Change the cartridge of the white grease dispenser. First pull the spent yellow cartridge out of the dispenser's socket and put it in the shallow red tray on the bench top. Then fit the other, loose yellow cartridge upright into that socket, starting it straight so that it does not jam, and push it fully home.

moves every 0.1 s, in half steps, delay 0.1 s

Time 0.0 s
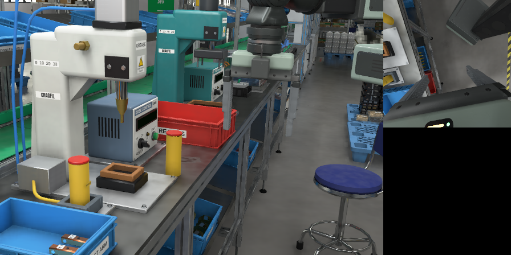C516 R533560456499600499596500472110e556493468

hold
R496500501500498500500
R490500503500494503500
R478500504498488507500
R465498504496480508500
R454498505496474511500
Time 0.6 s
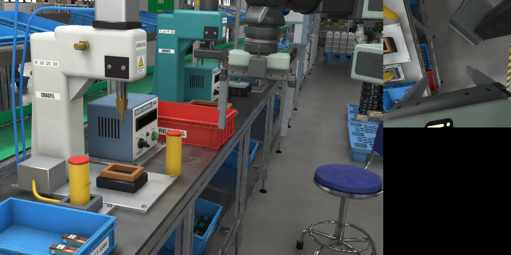C516 R530560457496600498598503478110e555493469

R445498506496470515500
R440496507496468515500
R439496508498466514500
R439496508501466514500
R440494507502466516500
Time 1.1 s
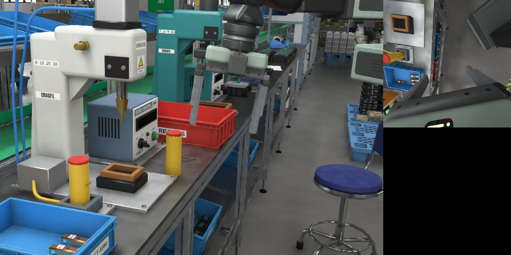C516 R515560459486599493599515508110e548493473

R440494507501466514500
R439494508502464513500
R440494510505466514500
R442494509507466512500
R440494507507466512500
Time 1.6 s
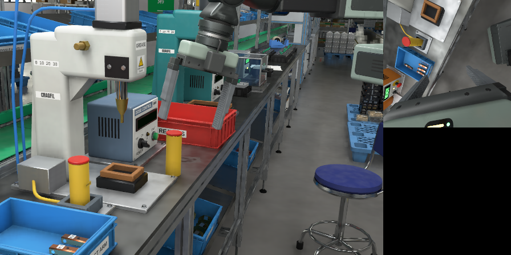C516 R499558461476597490588526539110e539493476

R440496510508466511500
R440496510508466511500
R442496509509466508500
R442496509509466508500
R442496509512466509500
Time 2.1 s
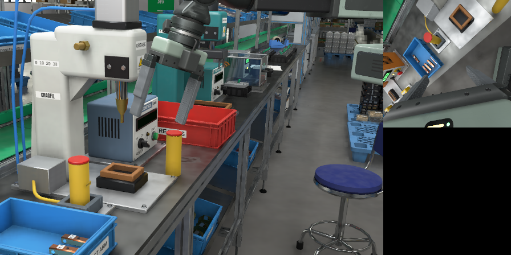C516 R483557463471595489569528567110e527493478

R442498509512466509500
R443498508512466506500
R444498509512466506500
R443498510512466506500
R443498510512466506500
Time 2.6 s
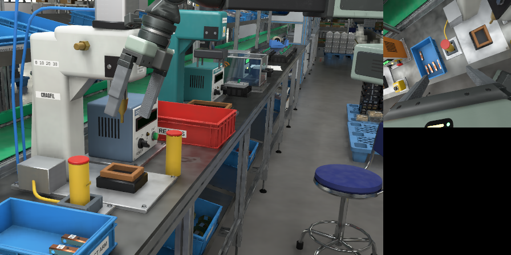C516 R467557466469595490542523588110e514493479

R443498510512466506500
R444498512512466506500
R444498512512466506500
R445498514512466506500
R444498515512466506500
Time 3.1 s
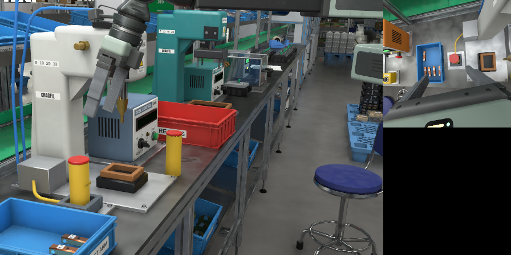C516 R452556469467594491510513599110e500493481

R446498515512468506500
R449500516511470504500
R458500514511474504500
R467498512510480503500
R479498508507486502500
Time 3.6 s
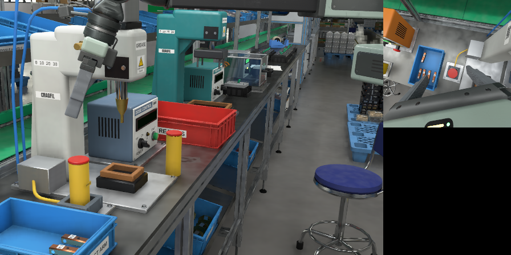C516 R439556473466594491482503598110e487494483

R486498505504492502500
R492500503501496502500
hold
hold
hold
R500502500
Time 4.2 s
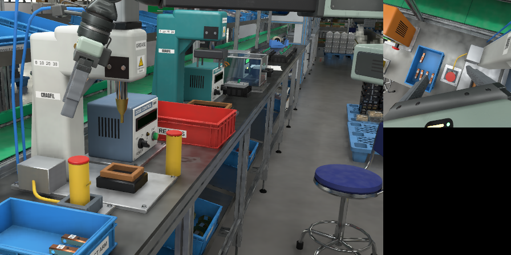C516 R436556474466594492477500597110e484493484

R500512500e500512500
R500526500e500526500
R500538500e499538498
R500548500e496542498
R500556500e490544497
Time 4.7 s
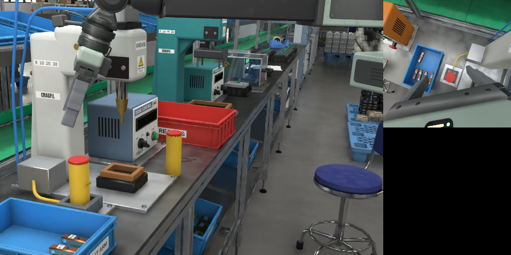C516 R436562474466594492477500597110e484498484

R500558500e492546499
R500556500e494544499
R500554500e497544500
R500554500e497544500
R500554500e497544500
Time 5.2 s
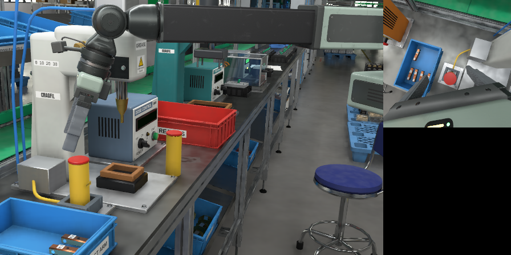C516 R436575474467594492477500597110e483511484

R500554500e497544500
R500554500e497544500
R500554500e497544500
R500554500e497544500
R500554500e497544500
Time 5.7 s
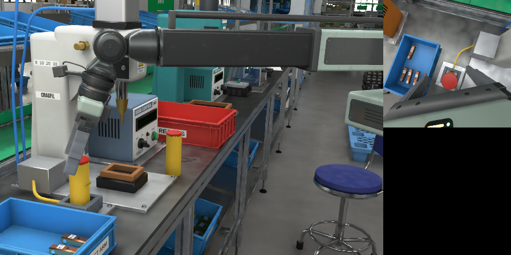C516 R436588474467594492477500597110e483523484

R500550500e500544500
R500542500e507544502
R500528500e506532501
R500512500
hold
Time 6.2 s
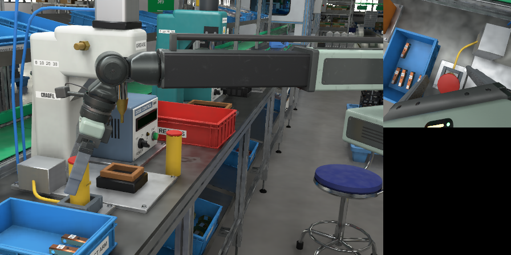C516 R436598474466594492477500597110e484535484

hold
R508498501500500500465
R514498502500498500460
R511500502502498499460
R503500500502500499460
hold
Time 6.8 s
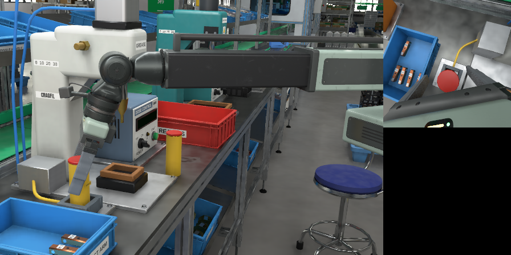C516 R438598474466594492476500597110e485535484

R500498500500500500460
R500498500500500500460
R500500500500500500460
R500500500500500500490
R501500502500500500490
R501500502500500500490
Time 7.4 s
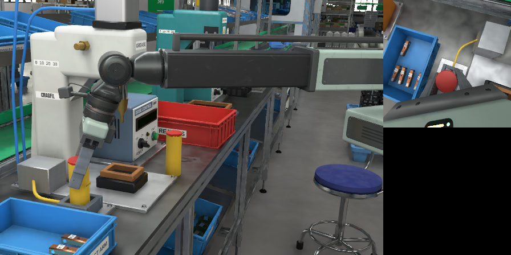C516 R438598474466594492476500597045e485535484

hold
R500500500
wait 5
R500496500
R500486500e501488502
R500472500e501474502
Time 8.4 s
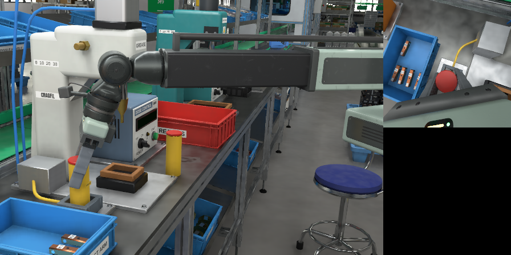C516 R438597474466594492476500597045e485535484

R500458500e501462502
R500446500e507456502
R500440500e511454504
R501442502e508456504
R500442500e505456504
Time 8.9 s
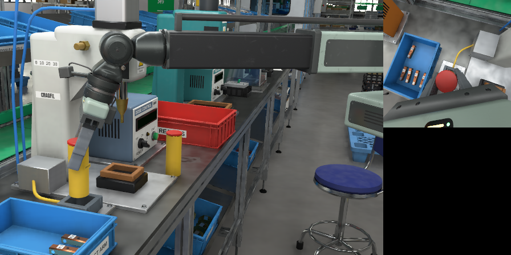C516 R438586474465593492476500597045e486524484

R500442500e504456502
R502444499e503456500
R500446500e501456502
R500444500e501456502
R500444500e502456503
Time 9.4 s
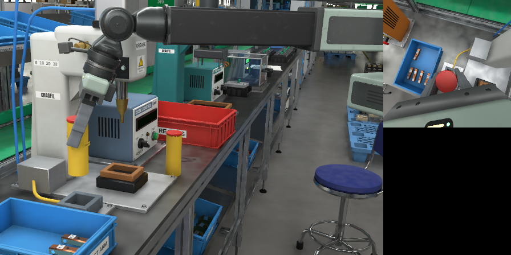C516 R438573474465593492476500597045e486512484

R500450500e498456501
R500464500e492462499
R501482502
hold
hold
